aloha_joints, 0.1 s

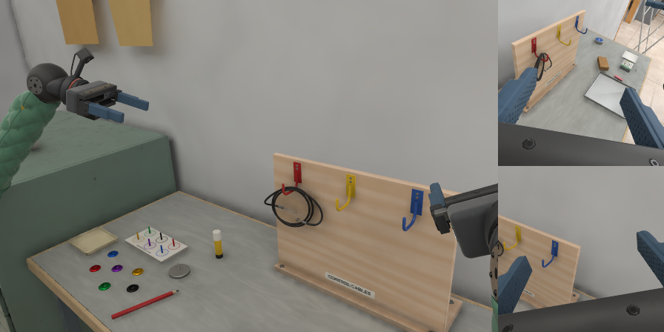R joints 40 34 7 124 -117 72 -20, 745 -334 1314, 84 54 -7, 53 -76 39, 110. L joints 36 67 4 129 -73 61 -4, 594 326 1333, 54 -79 -30, -83 -56 -1, 87. Torso joints 642. Camera 282 -494 1508, 56 75 -36, 78 -62 -7
[0.636, 1.172, 0.065, 2.254, -1.267, 1.071, -0.075, 0.79, 0.703, 0.591, 0.114, 2.170, -2.049, 1.258, -0.357, 1.00, 0.642]

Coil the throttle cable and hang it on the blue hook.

[0.770, 1.127, -0.090, 2.258, -1.429, 1.153, 0.009, 0.70, 0.707, 0.591, 0.112, 2.167, -2.049, 1.258, -0.358, 1.00, 0.641]
